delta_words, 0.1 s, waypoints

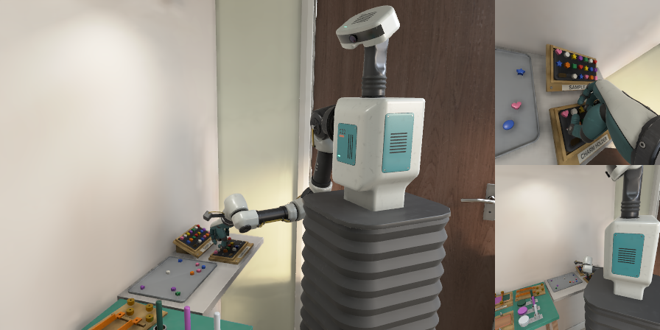R -113 586 1365, -3 100 3, -52 -4 86, 12, tips 18 28 106, 18 66 108, 6 44 74, -9 40 66, -22 39 60. Base. Camera 1445, 0 19 98, 100 0 0

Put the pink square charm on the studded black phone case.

R left 30 near 60 tipaway 0t500500500i500500500m500500500r500500500l500500499 B500500500
